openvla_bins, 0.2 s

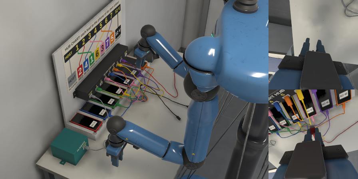R 28 -133 1849, -18 65 74, 60 -52 60, 15. L -73 305 1488, -1 75 66, 43 -60 68, 27. Base. Camera 2106, 1 -75 -66

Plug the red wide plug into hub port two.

102 145 104 125 118 121 0 128 128 128 128 128 128 73 128 128 128
